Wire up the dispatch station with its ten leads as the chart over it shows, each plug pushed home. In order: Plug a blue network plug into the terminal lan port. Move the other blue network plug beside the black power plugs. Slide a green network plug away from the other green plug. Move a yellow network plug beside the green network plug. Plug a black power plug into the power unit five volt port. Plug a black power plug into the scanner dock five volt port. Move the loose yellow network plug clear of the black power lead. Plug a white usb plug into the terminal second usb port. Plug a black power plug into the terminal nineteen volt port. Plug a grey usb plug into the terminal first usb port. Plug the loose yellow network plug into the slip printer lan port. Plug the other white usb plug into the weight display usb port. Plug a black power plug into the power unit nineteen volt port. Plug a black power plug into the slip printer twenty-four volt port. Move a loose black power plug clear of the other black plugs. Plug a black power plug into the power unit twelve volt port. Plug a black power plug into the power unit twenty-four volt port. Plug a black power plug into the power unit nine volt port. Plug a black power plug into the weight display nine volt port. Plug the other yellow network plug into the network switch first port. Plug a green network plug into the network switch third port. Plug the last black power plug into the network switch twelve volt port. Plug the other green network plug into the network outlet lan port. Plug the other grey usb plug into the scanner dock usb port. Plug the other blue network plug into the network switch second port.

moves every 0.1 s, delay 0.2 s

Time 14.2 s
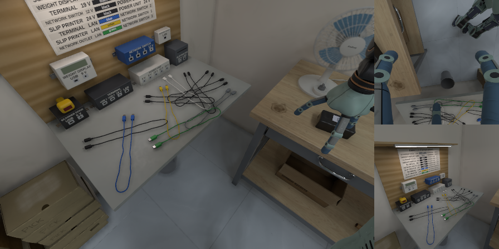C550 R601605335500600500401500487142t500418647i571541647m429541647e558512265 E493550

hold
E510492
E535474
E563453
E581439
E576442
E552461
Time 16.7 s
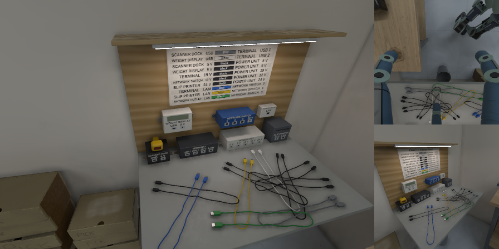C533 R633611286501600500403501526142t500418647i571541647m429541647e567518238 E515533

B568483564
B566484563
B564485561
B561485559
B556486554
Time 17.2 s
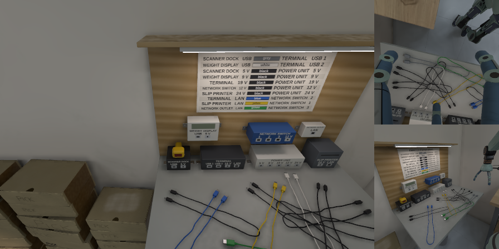C533 R633612286500600500403501526142t500418647i571541647m429541647e568518240 E515533

B550487548
B544488542
B536490535
B529492529
B521494520
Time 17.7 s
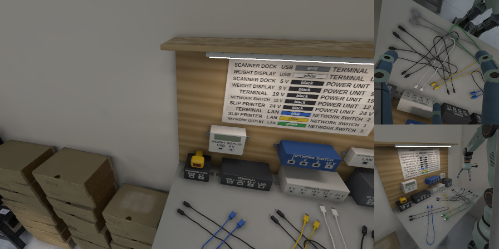C533 R633612286500600500403501526142t500418647i571541647m429541647e568518239 E515533

B512496511
hold
hold
hold
hold
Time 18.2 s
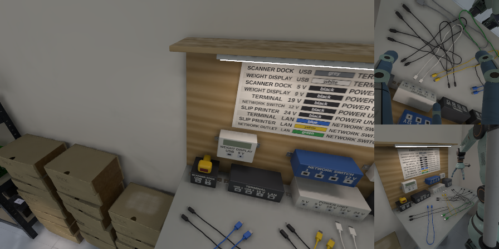C533 R633612286500600500403501526142t500418647i571541647m429541647e567518237 E515533

hold
hold
hold
E499501
E485511
E458532
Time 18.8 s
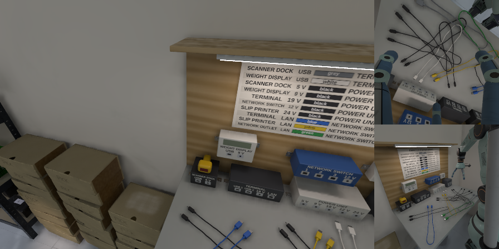C533 R633611286501600500403501526142t500418647i571541647m429541647e567518237 E515533

E427557
E406573
E402576
E421561
hold
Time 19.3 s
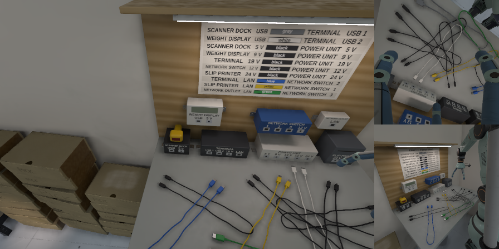C544 R615607318501600500400501501142t500418647i571541647m429541647e563514255 E501544

hold
hold
hold
hold
hold
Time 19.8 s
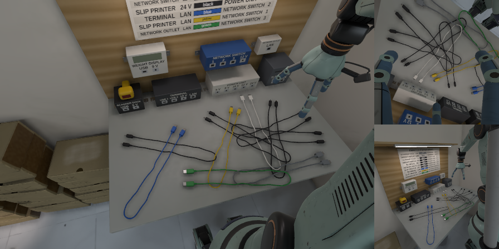C556 R587603348500600500403501474142t500418647i571541647m429541647e554510273 E485556

hold
R500501500
R500506499e500506500
R500513499e499514500
R500519498e499522500
R500521499500500500500e499524500
R500525500e500524501
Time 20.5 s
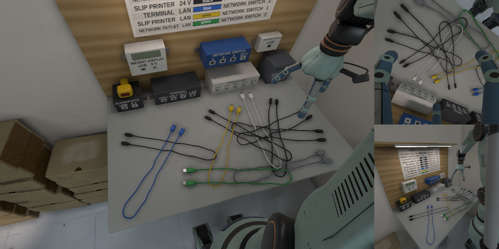C556 R587604348500600500403500474142t500418647i571541647m429541647e554509273 E485556

R500523502e500522501
R500521501e500521500
R500519500e499521499
R500519500e499521500
R500520501e499521500
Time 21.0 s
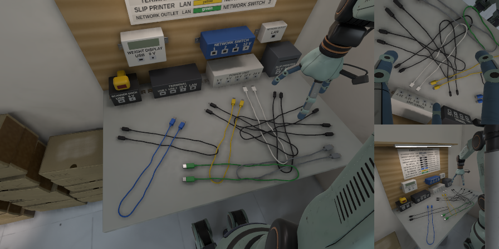C556 R587605347501600500403500474142t500418647i571541647m429541647e553510273 E485556

R500522501e499521501
R500521500e499521500
R500521500e499520500
R500521500e499520501
R500520501e498520501
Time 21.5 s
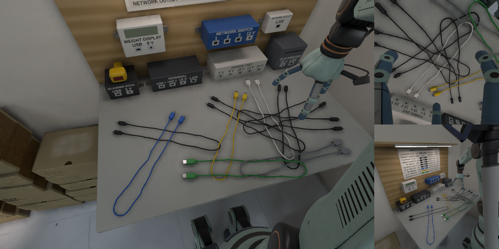C556 R587605347501600500403500474142t500418647i571541647m429541647e553511272 E485556

R500517500e497520500
R500512500e497518498
hold
hold
R500500500
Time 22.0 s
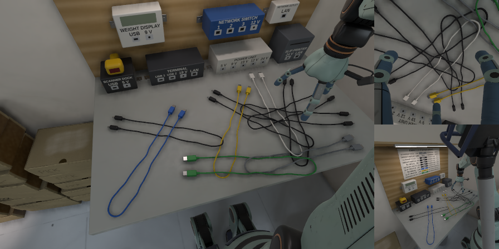C556 R588603345501600500403501474142t500418647i571541647m429541647e553510271 E485556

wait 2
Rt500503500i496498500m504498500
Rt500506501i492495502m508495502
Rt500527507i476486506m524486506
Rt500536507i476486505m524486505
Rt500537504i476486503m524486503
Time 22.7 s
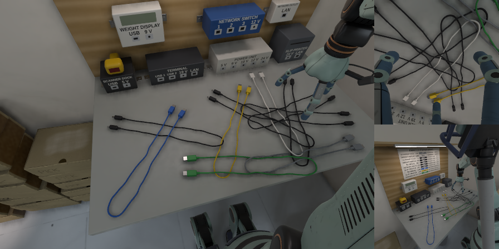C556 R588603345501600500403501474139t500421647i567538647m433538647e552511271 E485556

Rt500541495i476486499m524486499
Rt500542487i479488497m521488497
Rt500540480i484491496m516491496
Rt500535474i489494496m511494496
Rt500529470i494497497m506497497
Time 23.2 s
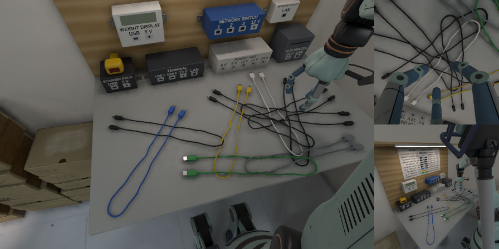C556 R588603345501600500403501474053t500475651i534519652m466519652e552511271 E485556

Rt500522474
Rt500512483
R498500500501501500500t500504488
R491502500502506500500
R482503499502513499500t500500495
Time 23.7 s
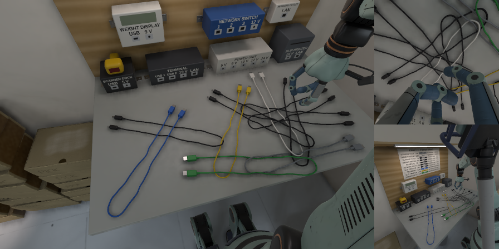C556 R588603345501600500403501474033t500527609i520512647m480512647e552511271 E485556

R471504499503520499500t500500496
R462506499505526499500
R458507499506529499500
R456507499507531500500
R455508499507532501500t500500501
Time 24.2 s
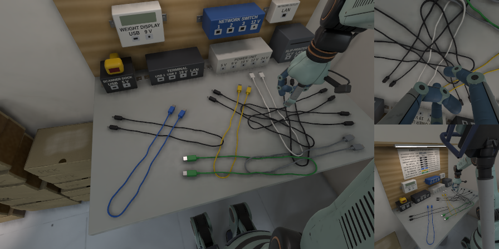C556 R578605345502600504400502497033t500528600i520512647m480512647e549509265 E485556

R455508499507532502500
R456507499508531503500
R456507499508531503500t500500502
R455507499508531504500
R455508499509531504500
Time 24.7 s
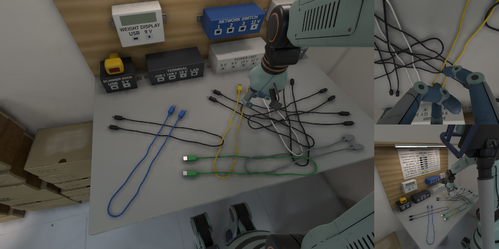C556 R552609345508598516418498556033t500528600i520512647m480512647e547508257 E485556

R457507499509530505500
R456507499509531506500
R456508499510530507500
R456508499510530507500
R457507499510530508500
